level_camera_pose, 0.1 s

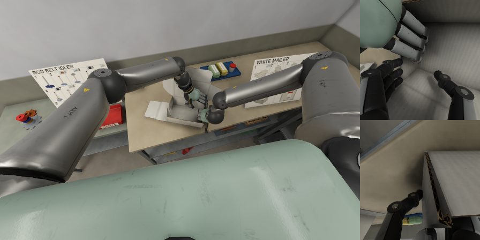R 165 667 388, 3 86 51, -99 -3 11, 4, tips 0 -1 144, 23 23 145, 0 21 145, -23 20 146. L 115 621 434, 45 89 -7, -88 46 14, 66, tips 0 39 145, 23 -44 146, 0 -45 146, -23 -45 146. Base. Head -11 62. Camera 697, 0 88 47, 100 0 0
R541667347503586551401497511004t500500500i500500500m500500500r500500500 L529655359545589493412546514066t500500500i500500500m500500500r500500500 B500500500 E500500

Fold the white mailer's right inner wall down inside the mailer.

R541667347503586550401497511000t500514493i500493498m500492497r500491497 L528660359540591493409541512051i500510501m500512501r500511500
